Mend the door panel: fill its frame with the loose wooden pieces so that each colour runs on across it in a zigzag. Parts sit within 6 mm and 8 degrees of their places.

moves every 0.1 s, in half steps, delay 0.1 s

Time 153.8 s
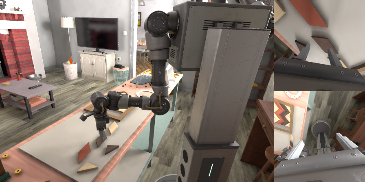C523 R590522511500600500600500508110e650441528 L458643424500600501470499595060e534594436

L472508359
L473512366
L477512380
L480510405
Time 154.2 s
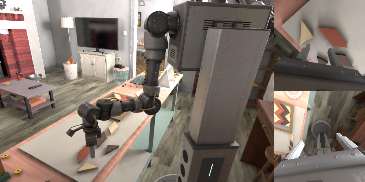C523 R590522511500600500600500508110e650441528 L453645397500600501470499595060e521595436

L487506438
L492504469
hold
hold
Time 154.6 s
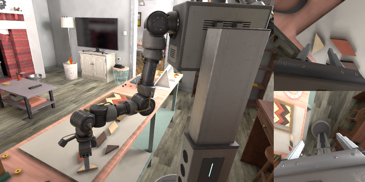C523 R590522511500600500600500508110e650441528 L451647386500600501470500595060e513594432

L500498500
hold
hold
hold
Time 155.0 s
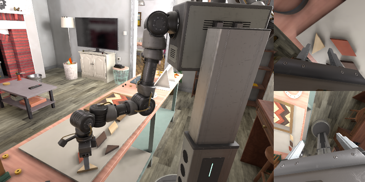C523 R590522511500600500600500508110e650441528 L451646386500600500470500595060e513594431

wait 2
L500502500
L500510500
L499520502500502500500
L499528502
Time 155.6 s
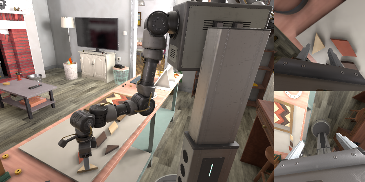C523 R590522511500600500600500508110e650441528 L451647386500600500470500595060e513594432

L499530502
L500522500
L502512501500500500479
hold
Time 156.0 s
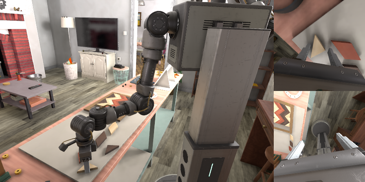C523 R590522511500600500600500508110e650441528 L451652386500600500470500596060e511594433

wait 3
L501500498500500500495
hold
hold
L500492500
L499482502
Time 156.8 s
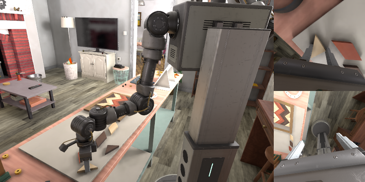C523 R590522511500600500600500508110e650441528 L451653386500600500470500596043e511594433

L499470502e506500485
L502460507500502500500e511500481
L504462525500510500500
L508468548500518500500
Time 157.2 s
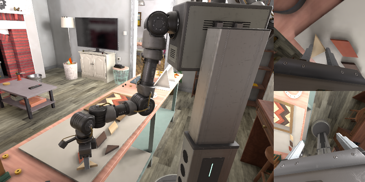C523 R590522511500600500600500508110e650441528 L451648386500600500471500596043e513594431

L513482580500530500500
L518492607500540500500
L521498625500546500500
L521500632502548501500
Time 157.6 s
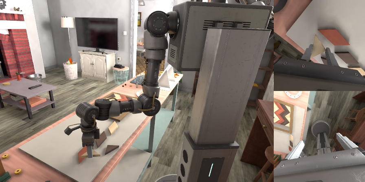C523 R590522511500600500600500508110e650441528 L453643400500600499489501599043e522595434

L523500632503550499500
L523500632503550499500
L525500633502550501500
L526500631502548501500e533496487
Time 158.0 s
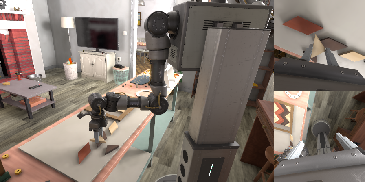C523 R590522511500600500600500508110e650441528 L458643426501600499522501598043e533594437

L527500632502550501500e515496465
L530500631500550500500e501496464
L531500629502550501500e490498481
L530500631503550499500e481502495
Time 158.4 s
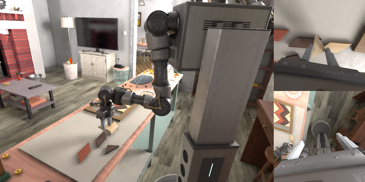C523 R590522511500600500600500508110e650441528 L463643451500600499552501585043e537594432

L531502629503550499500e472504507
L533502630501548498500e466506517
L533504628500548500500
L534506626500548500500
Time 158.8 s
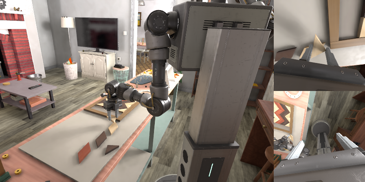C523 R590522511500600500600500508110e650441528 L470643477500600500578500563043e532594432

L530506614502544501500
L526506597502538501500
L516504566500524500500
L509502538500514500500
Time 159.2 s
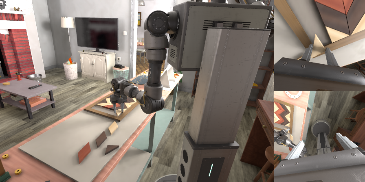C523 R590522511500600500600500508110e650441528 L476645499500600500593500538043e525595438

L501500513501506498500
hold
L500500500
hold
